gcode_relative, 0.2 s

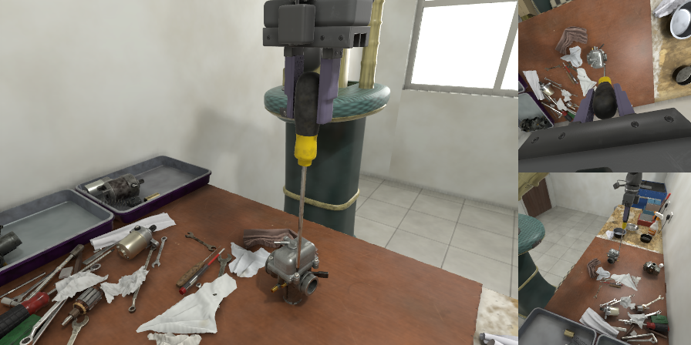R 589 314 350, 0 -2 -100, 5 100 -2, 33. Camera 924 500 437, -71 -57 -41, -61 79 -3

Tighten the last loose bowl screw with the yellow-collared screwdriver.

G91 G1 X1.6 Y-4.6 Z-0.1 A0.5 B0.5 C18.7 S23.5
